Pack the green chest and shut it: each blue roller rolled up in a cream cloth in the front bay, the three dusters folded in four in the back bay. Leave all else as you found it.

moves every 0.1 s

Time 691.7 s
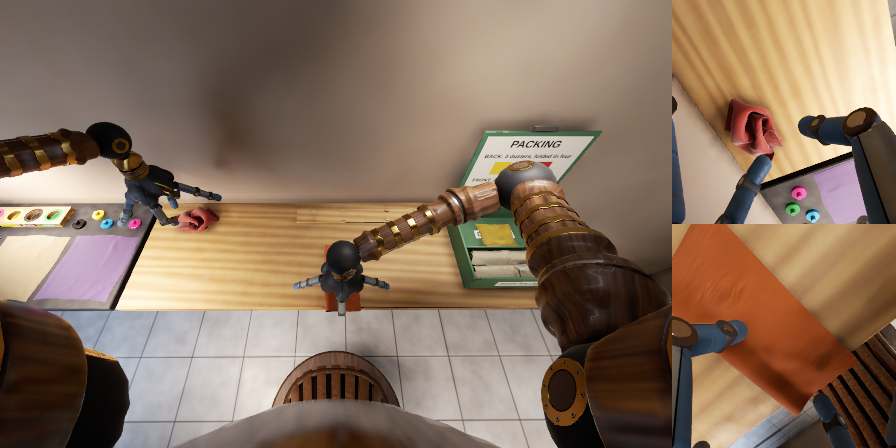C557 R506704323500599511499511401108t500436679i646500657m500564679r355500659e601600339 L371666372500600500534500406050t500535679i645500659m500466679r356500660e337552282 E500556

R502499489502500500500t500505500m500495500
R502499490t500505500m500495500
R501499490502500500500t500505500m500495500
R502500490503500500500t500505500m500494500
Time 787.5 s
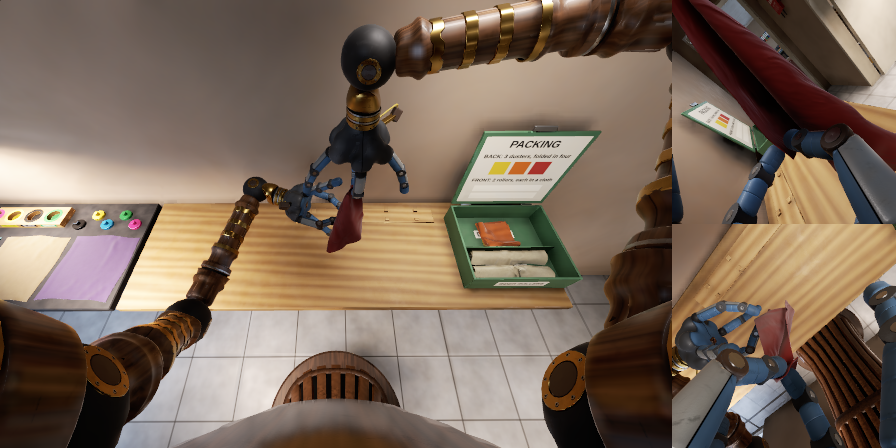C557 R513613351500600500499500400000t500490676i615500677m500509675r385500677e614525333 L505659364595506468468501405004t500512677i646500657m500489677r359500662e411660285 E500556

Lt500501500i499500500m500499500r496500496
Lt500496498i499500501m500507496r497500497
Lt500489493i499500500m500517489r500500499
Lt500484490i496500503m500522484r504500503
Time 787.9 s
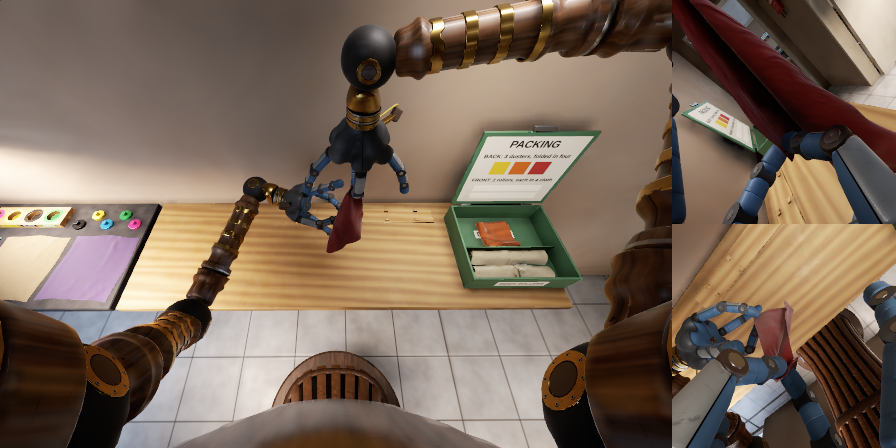C557 R513613351500600500499500400000t500490676i615500677m500509675r385500677e614525333 L505659364595506468468501405000t500510676i640500663m500491675r363500665e411660285 E500556

Li492500506m500522485r505500504
Li492500506r504500503
Li492500505r503500502
Li492500505
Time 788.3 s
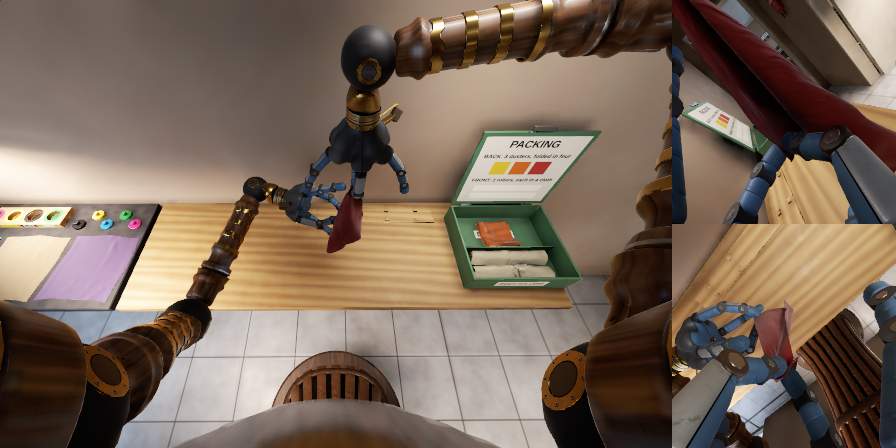C557 R513613351500600500499500400000t500490676i615500677m500509675r385500677e614525333 L505659364595506468468501405000t500510676i630500670m500491676r369500670e411660285 E500556

Li492500505r502500501
Li492500505r503500501
Lr503500502
Lr505500503
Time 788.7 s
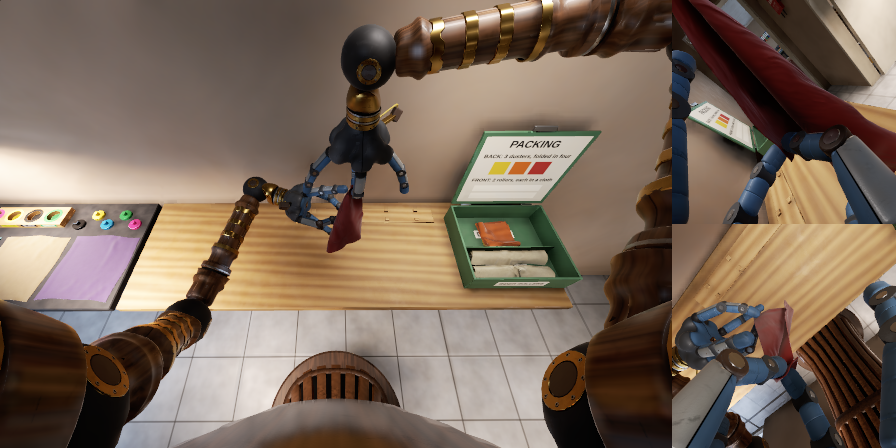C557 R513613351500600500499500400000t500490676i615500677m500509675r385500677e614525333 L505659364595506468468501405000t500510676i622500675m500491676r372500672e411660285 E500556

Lr506500503
Lr503500502
Lr503500501
Lr503500501
Lr502500501
Lr503500501
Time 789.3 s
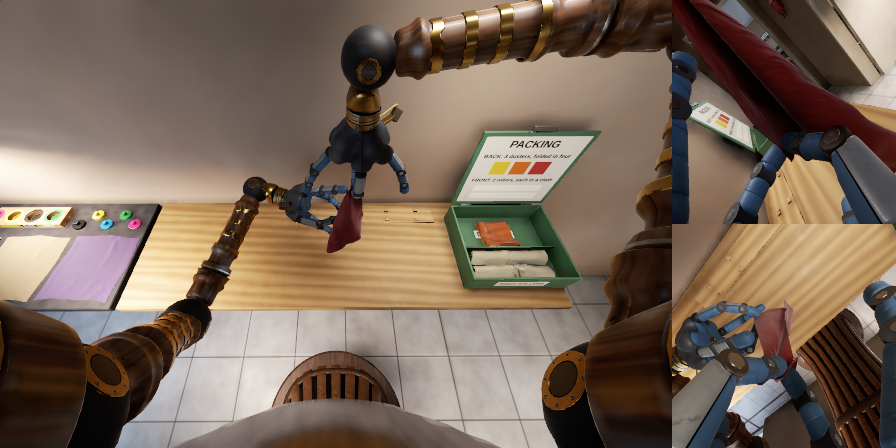C557 R513613351500600500499500400000t500490676i615500677m500509675r385500677e614525333 L505659364595506468468501405000t500510676i621500675m500491676r379500675e411660285 E500556

L499499499500500501500r504500501
R501500500 L497497500501498504500r503500501
R502500501500499499500 L494495501502497507500r503500501
R504501501 L492493503502497509500
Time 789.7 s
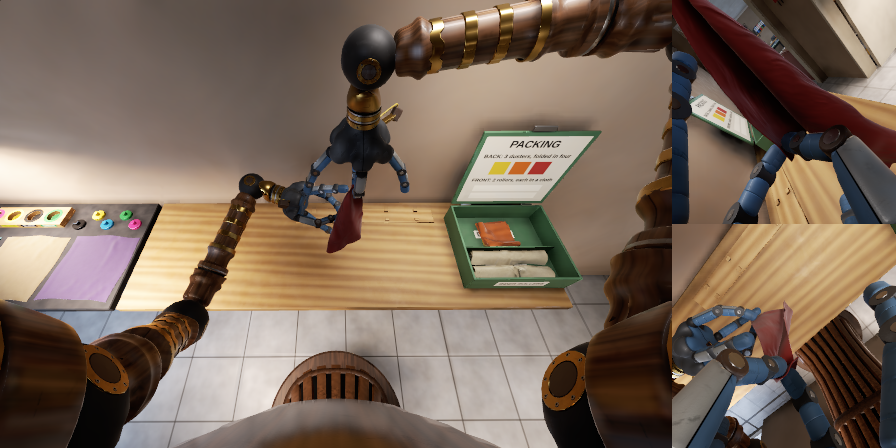C557 R514613352501600500500500400000t500490676i615500677m500509675r385500677e614525333 L503658365595514471471500404000t500510676i621500675m500491676r383500676e409660285 E500556

R504501501500499500500 L490492504502497509500
R505502502 L489492504502497509500
R505502503500498500500 L489492504503497509500
R505502503 L488491505503497509500
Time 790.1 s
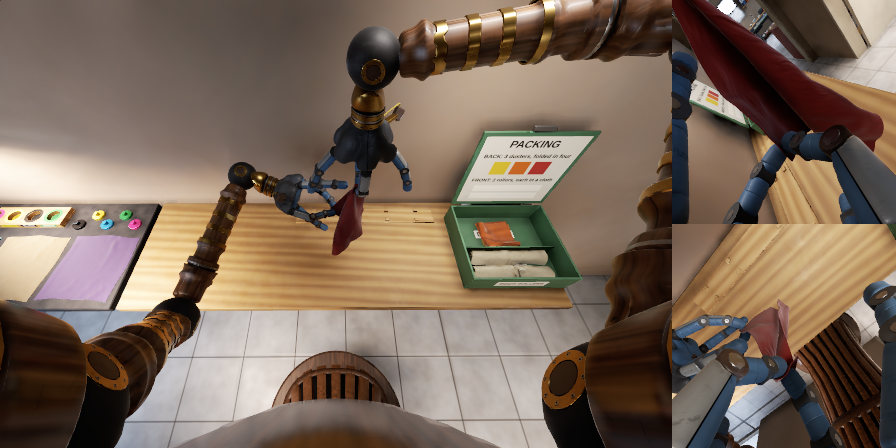C557 R516615353500600500502500400000t500490676i615500677m500509675r385500677e616526332 L498655368593528477476500403000t500510676i621500675m500491676r384500677e404658286 E500556

R506502503501499500500 L487491505502497508500
R506503503501499500500 L487491505502497508500
R506504502500499500500 L489491504502497509500
R506503503500499500500 L490491504502497509500
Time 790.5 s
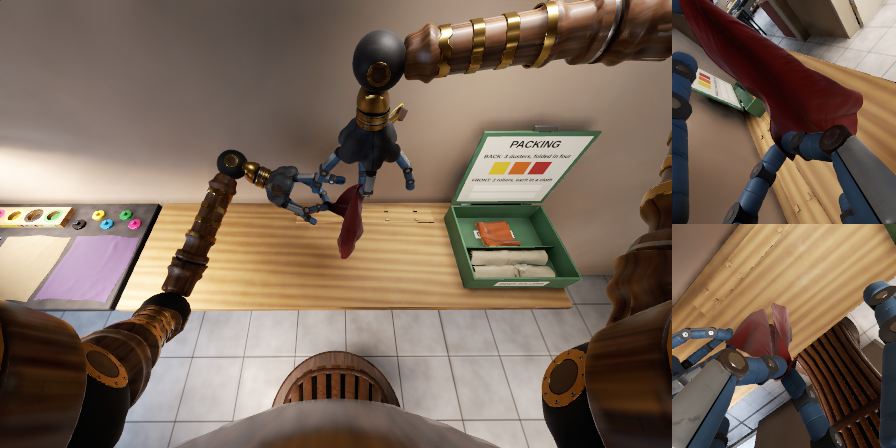C557 R518616355500600500504500400000t500490676i615500677m500509675r385500677e618527332 L493652370589541482480500402000t500510676i621500675m500491676r384500677e399655288 E500556

R506503504500499500500 L491491504502498509500
R505504504500499500500 L492492503502497509500
R505504504500499500500 L492493502501496510500
R505504504501499500500 L492492502500496511500
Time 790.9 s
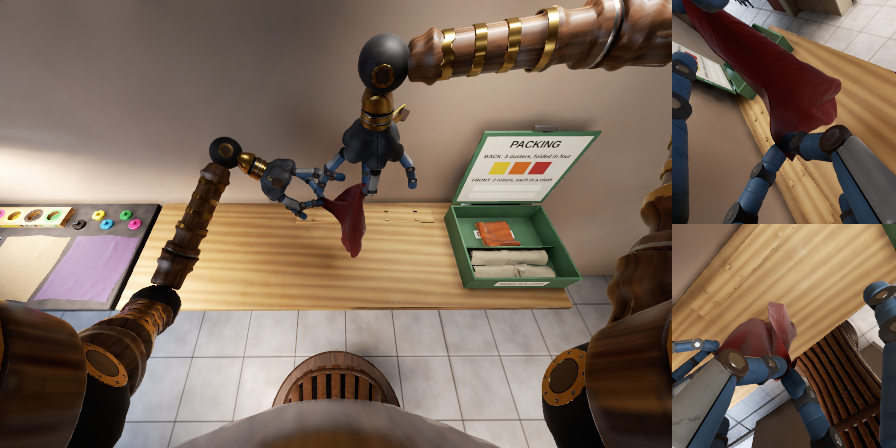C557 R521618358500600500506500400000t500490676i615500677m500509675r385500677e619528331 L489649372583554487486499401000t500510676i621500675m500491676r384500677e394651291 E500556

R505505504501499500500 L493492503499496511500
R506506504500498500500 L493492503500496510500
R506506505 L493492502500496510500
R506506506500499500500 L494492502500495510500
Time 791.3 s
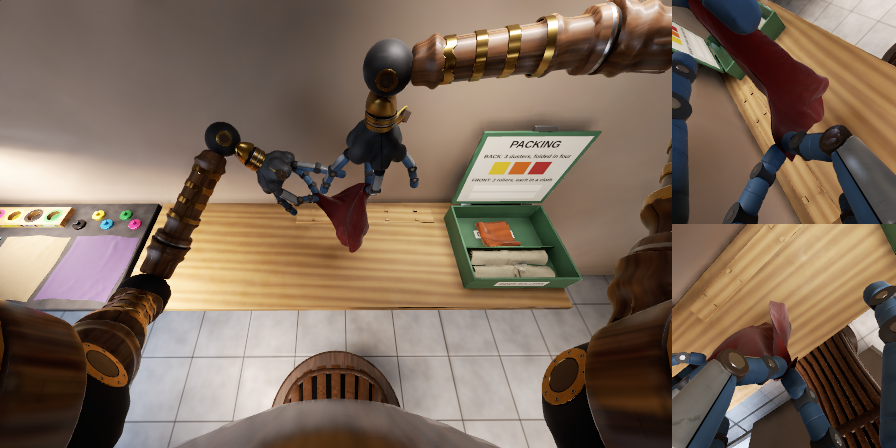C557 R523621360500600500508500400000t500490676i615500677m500509675r385500677e621530331 L485646374574567492492497400000t500510676i621500675m500491676r384500677e389645296 E500556

R505507506 L495492502500495510500
R505508506501499500500 L495493502500496511500
R505507505501498500500 L495493502500496511500
R505507505 L495494501500496510500
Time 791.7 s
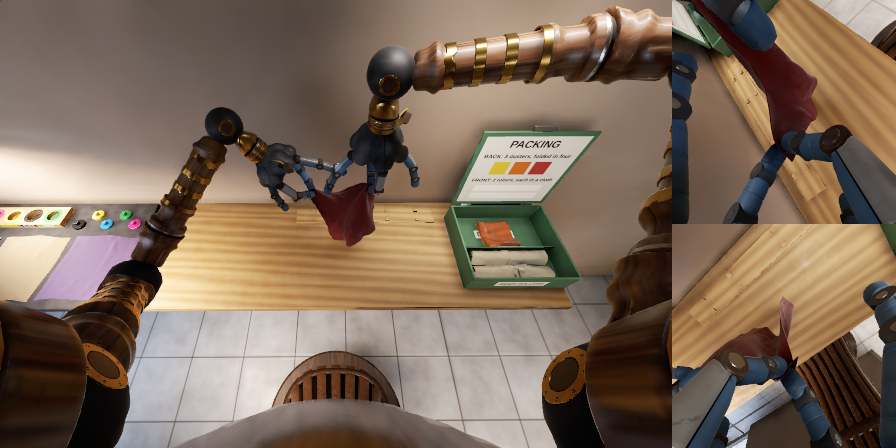C557 R525625363500600500510500400000t500491676i615500677m500509675r385500677e622533331 L482644376563578497500496400000t500510676i621500675m500491676r384500677e386639301 E500556

R505508506500499500500 L496495500500496510500
R505508506500499500500 L497496500500496511500
R504507505500499500500 L498497500499496511500
R504508505500499500500 L498498499499495510500
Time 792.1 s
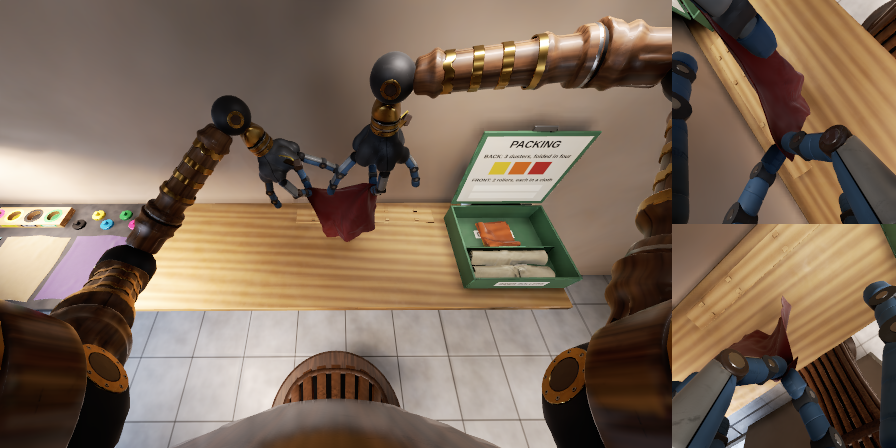C557 R527628366500600500511500401000t500491676i615500677m500509675r385500677e623535331 L480643376550587500507495400000t500510676i621500675m500491676r384500677e384632308 E500556

R503509505501499500500 L498498499499495510500e495481515
R503509506501499500500 L498498499499496510500e491474518
R503509507 L498498499499496510500e493474518
R503511506500499500500 L499499499499495509500e494473518
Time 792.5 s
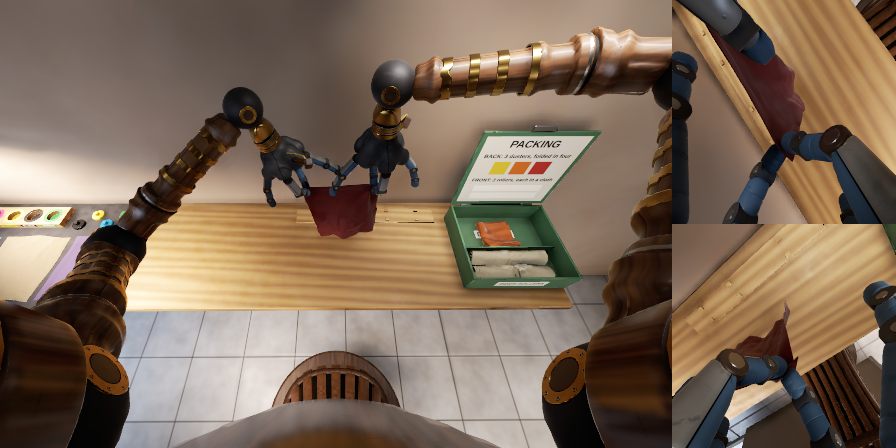C557 R528633370500600500513500401000t500491676i615500677m500509675r385500677e623538332 L479643376536593501515496401000t500510676i621500675m501491676r384500677e381622314 E500556

R503511506500499500500 L499499498499495509500e494468519
R503511507500499500500 L499499498499495510500e494464520
R502510507501499500500 L499498499498496510500e497464520
R502510506501499500500 L499499499498496509500e502471518
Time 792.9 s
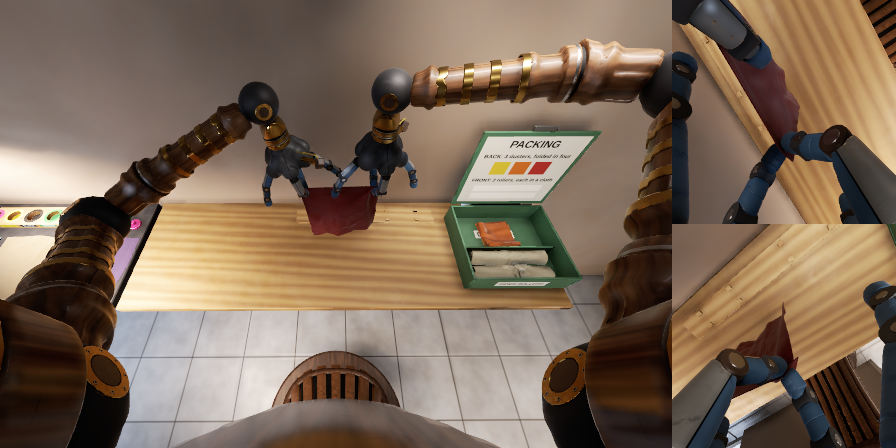C557 R529638373500600500514500401000t500490676i615500677m500509675r385500677e622542333 L478643376522598502523496403000t500510676i621500675m501491676r384500677e378608322 E500556

R502510505 L499499499499495509500e504471518
R502509504500499500500 L500499498499495510500e504467519
R502507504 L500498499499495510500e506462520
R502506503501499500500 L500498499499496509500e508462519
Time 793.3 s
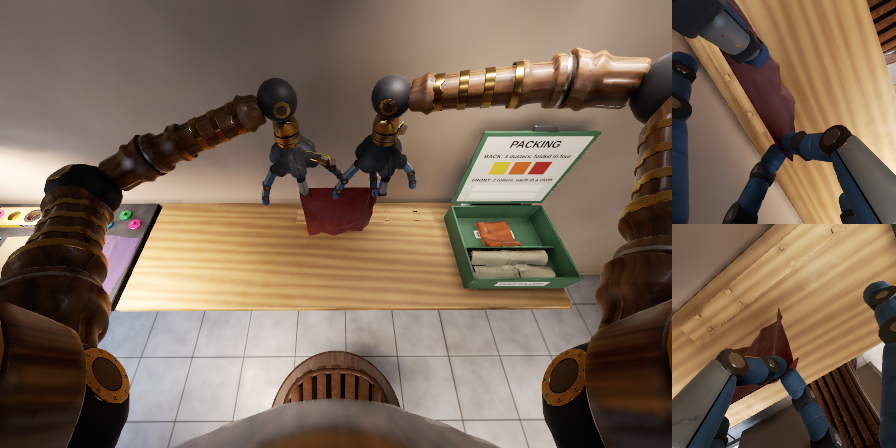C557 R530642375500600500516500401000t500490676i615500677m500509675r385500677e622544333 L477643376507600501531499405000t500510676i621500675m501491676r384500677e380593330 E500556

R501504502 L500499499499496509500
R500502500500499500500t500514491
hold
L499499499500500500500
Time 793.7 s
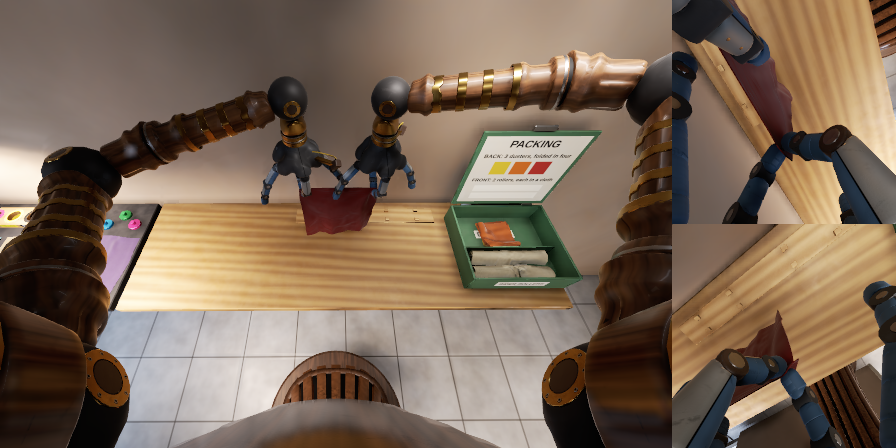C557 R530643376500600500517500401000t500490676i615500677m500509675r385500677e621545334 L477643376501600501533500406000t500510676i621500675m501491676r384500677e382586334 E500556

hold
hold
R501499499
hold
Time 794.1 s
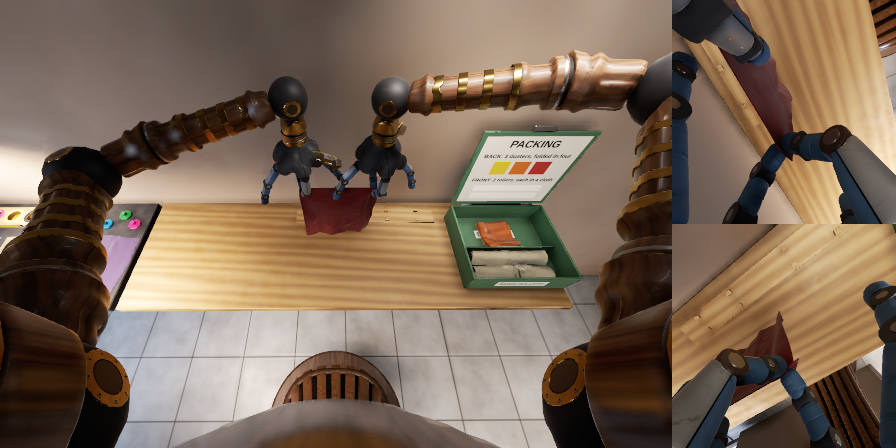C557 R530643376500600500517500401000t500490676i615500677m500509675r385500677e622545334 L477643376501600500533500406000t500510676i621500675m501491676r384500677e382586334 E500556

hold
hold
hold
hold
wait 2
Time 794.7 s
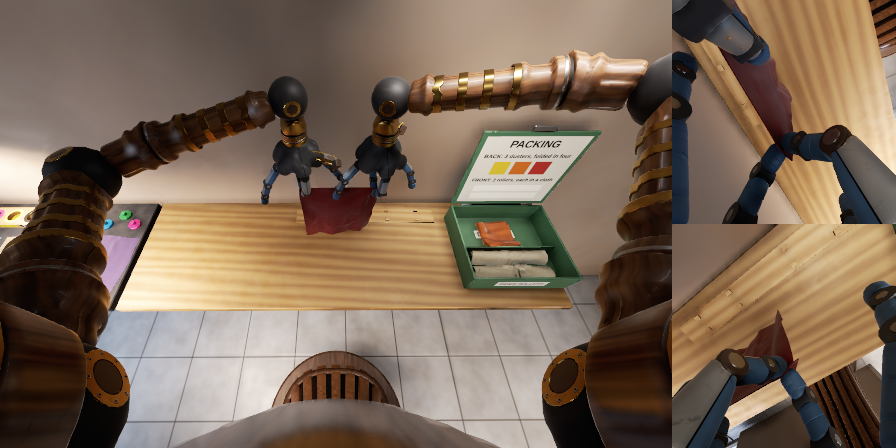C557 R530643376500600500517500401000t500490676i615500677m500509675r385500677e622545334 L477643376501600500533500406000t500510676i621500675m501491676r384500677e382586334 E500556

R500503502 L499503502
R501507505 L499507505
R501510506 L499510506
R501511507 L499511506
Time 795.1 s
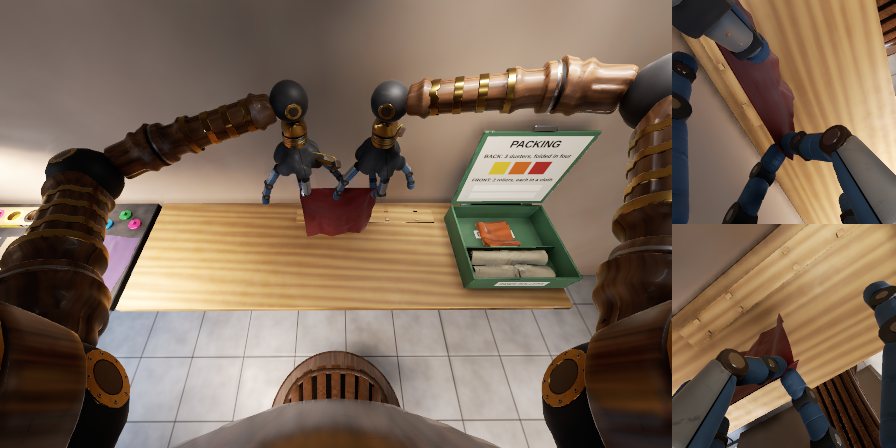C557 R530647378501600500517500401000t500490676i615500677m500509675r385500677e621547335 L477646379501600500533500406000t500510676i621500675m501491676r384500677e383587334 E500556

R501512506 L499512505
R501512505 L499512504
R501511503 L499512503
R501510501 L500510501
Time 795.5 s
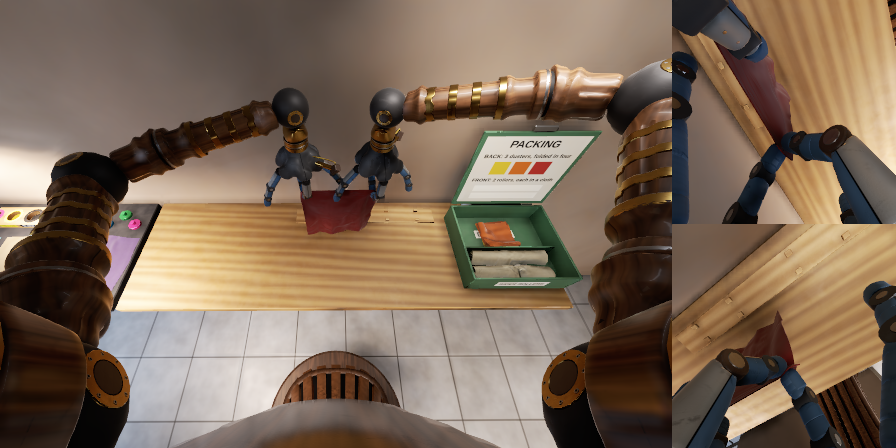C557 R531652381501600500517500401000t500490676i615500677m500509675r385500677e620550336 L477652381501600500533500406000t500510676i621500675m501491676r384500677e384589334 E500556

R501509497 L500509497
R500507493 L500507493
R500506488 L499506488
R500505484 L499506484
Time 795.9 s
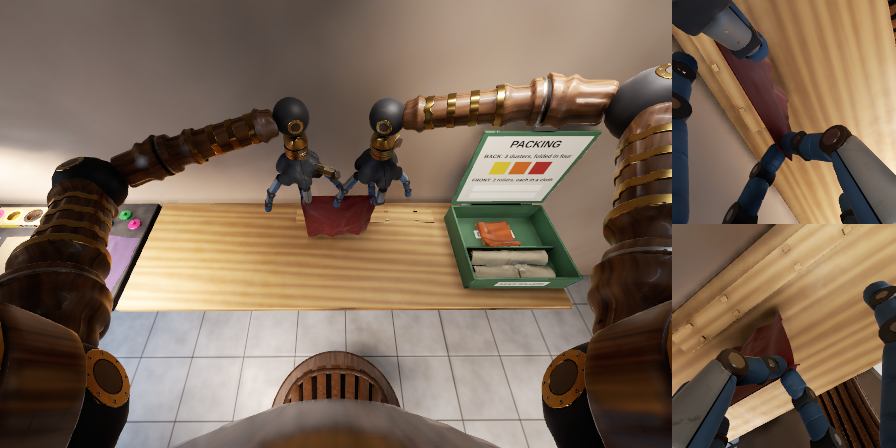C557 R531656377500600500517500401000t500490676i615500677m500509675r385500677e620552335 L477655378501600500533500406000t500510676i621500675m501491676r384500677e383591333 E500556

R500505481 L500506481
R501506480 L500506479
R501506479 L500506479e497510494
R500506479 L500506479
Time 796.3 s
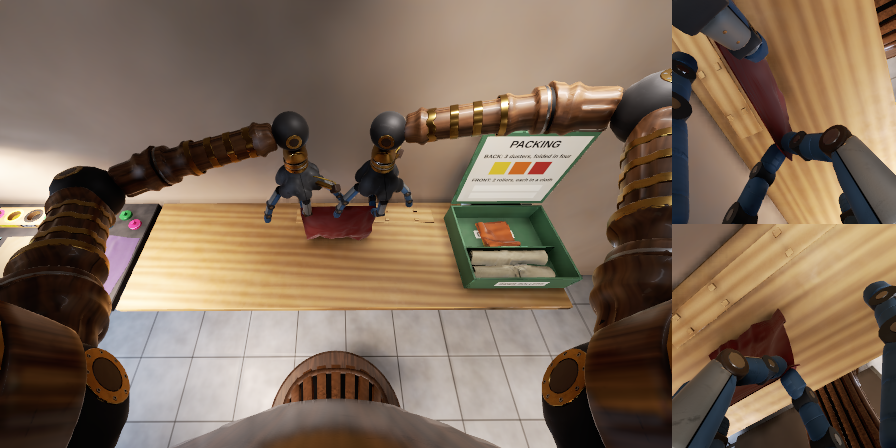C557 R531658369500600500517500401000t500490676i615500677m500509675r385500677e622553334 L477659369501600501533500406000t500510676i621500675m501491676r384500677e380595330 E500556

R500507480e504509498 L500506480
R500507479 L499507480
R500507479 L499507479
R500507479 L500507478
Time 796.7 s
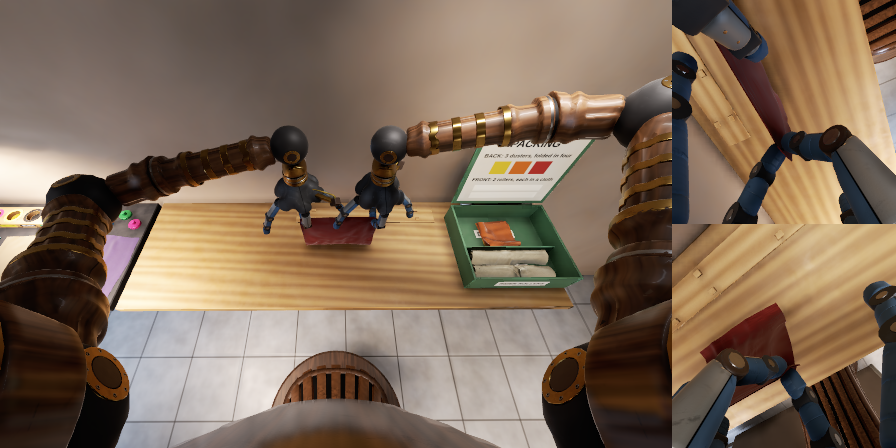C557 R530661360500600500517500401000t500490676i615500677m500509675r385500677e624555333 L477661361501600501533500406000t500510676i621500675m501491676r384500677e378597327 E500556

R500507478 L500508478
R501507477 L500508478
R501508478 L500507478e498510493
R500508479 L500508478
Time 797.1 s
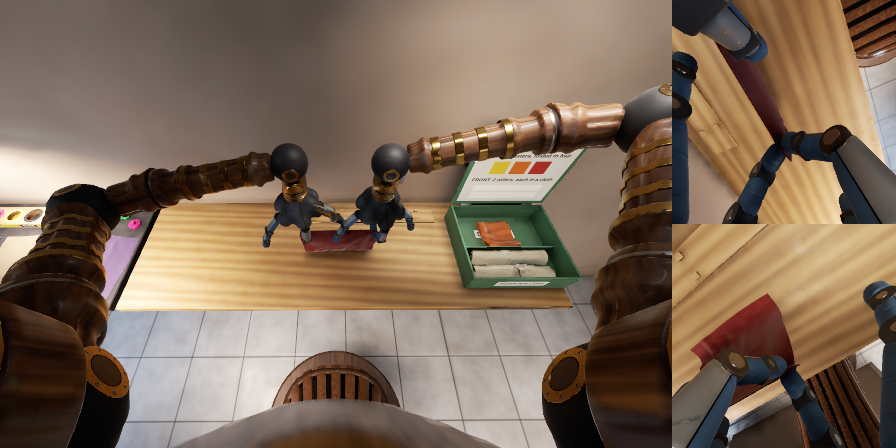C557 R531665351500600500517500401000t500490676i615500677m500509675r385500677e626557333 L477665352501600501533500406000t500510676i621500675m501491676r384500677e376601325 E500556

R500509480 L499509480
R500510481 L499510482
R500511483 L500511483
R500512484 L500512483
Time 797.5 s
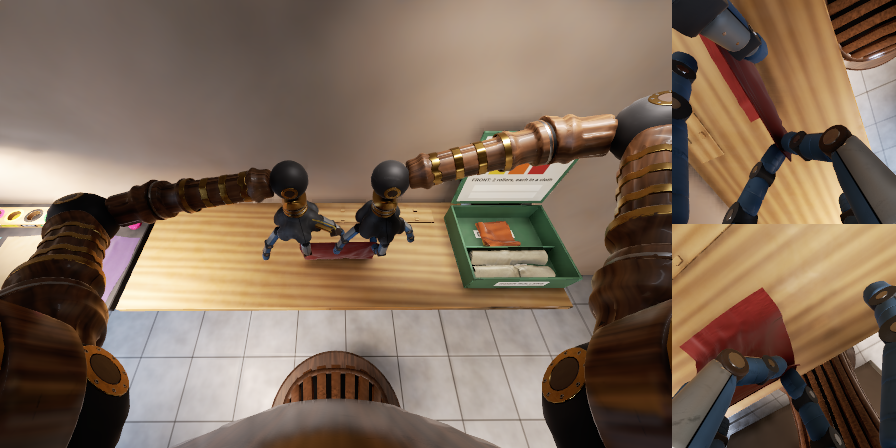C557 R530670344501600500517500401000t500490676i615500677m500509675r385500677e626560332 L477670344501600501533500406000t500510676i621500675m501491676r384500677e375604322 E500556

R500514483 L500514484
R500515483 L500516484e500512492
R501516484 L500516484e500513492
R500516486 L500516485
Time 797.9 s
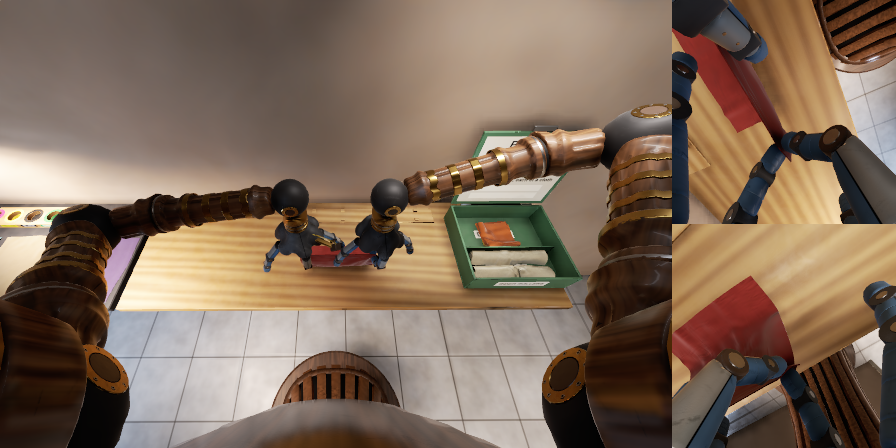C557 R531677337501600500517500401000t500490676i615500677m500509675r385500677e626565333 L477677338501600501533500406000t500510676i621500675m501491676r384500677e374609319 E500556

R500516487 L499515487
R500514488 L499513489
R501511491 L500511491
R500508493 L500509493
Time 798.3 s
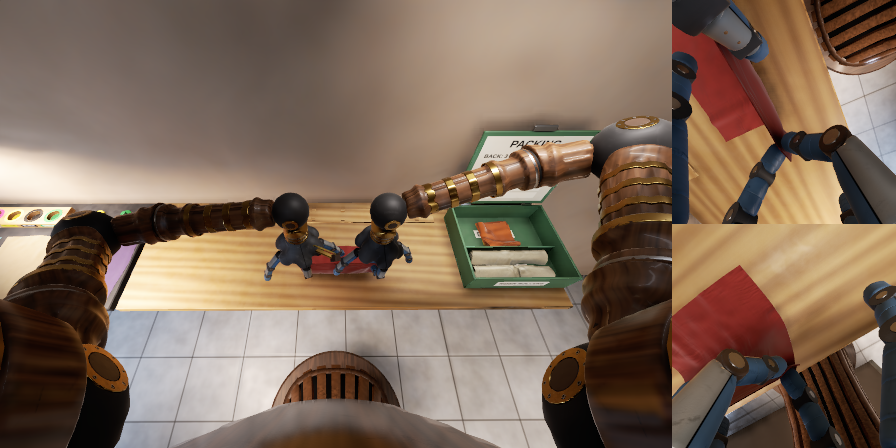C557 R530683333501600500517500401000t500490676i615500677m500509675r385500677e625571332 L477683333501600500533500406000t500510676i621500675m501491676r384500677e374612316 E500556

R500504496 L500505495
R501501498
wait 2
R500499499
hold
R500500500 L499500500
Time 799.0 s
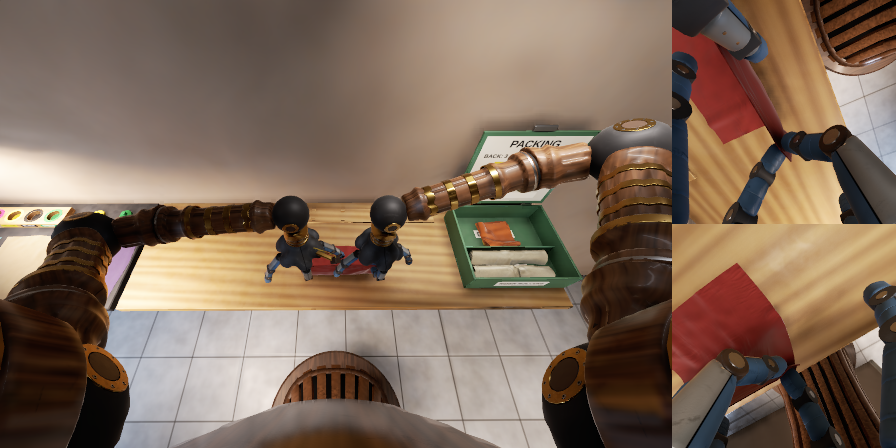C557 R530684333501600500517500401000t500490676i615500677m500509675r385500677e625572332 L477684333501600500533500406000t500510676i621500675m501491676r384500677e374612316 E500556

R500502503498500500500 L499502504498500500500
R500504506496500500500 L500504508496500499500
R500506509496500499500 L500506512496500498500e502504498
R500507511496500499500 L500507514496500498500e502505498
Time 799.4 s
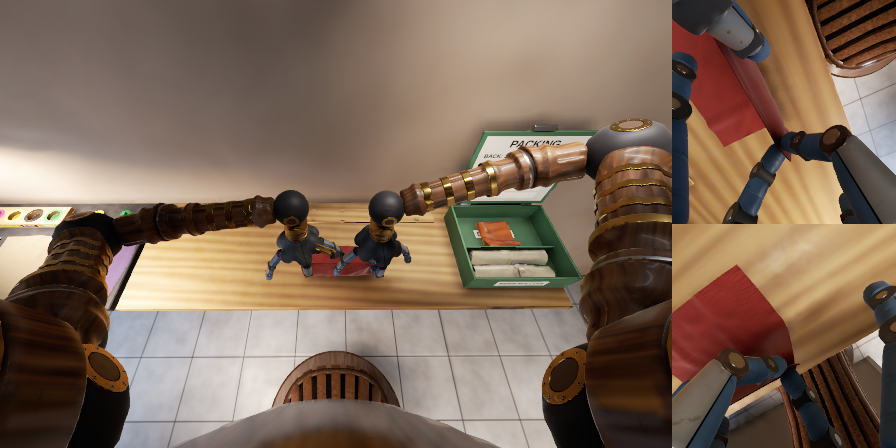C557 R530686335501600496517496402000t500490676i615500677m500509675r385500677e624572333 L477686336502600496533495406000t500510676i621500675m501491676r384500677e374613316 E500556

R500508512496500499500 L499508514496500498500
R500508513496500499500 L499508514496500498500
R500508513496500500500 L500508515496499499500
R500508513496500500500 L500507515496500499500
